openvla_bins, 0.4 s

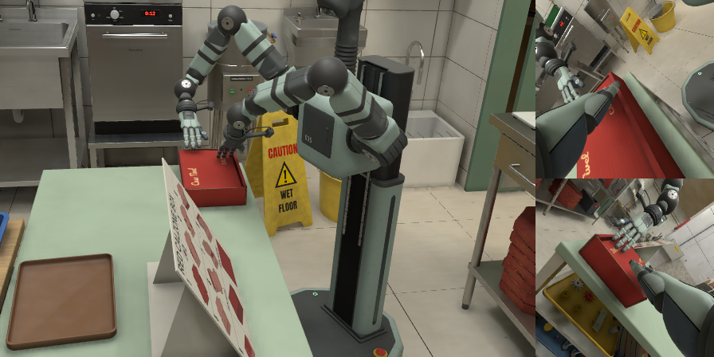R -232 -94 1934, 0 98 20, 22 19 -96, 25, tips 46 87 63, 22 120 81, 3 129 85, -15 122 82. L -93 -27 1771, 0 95 31, 33 29 -90, 26, tips 47 -87 63, 22 -121 81, 4 -130 84, -15 -122 81. Base. Camera 1674, 5 -90 -44

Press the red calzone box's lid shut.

126 116 131 128 128 128 79 128 128 128 128 128 128 128 128 128 128 128 128 132 115 116 129 125 127 79 128 128 128 128 128 128 128 129 128 128 128 128 128 128 128
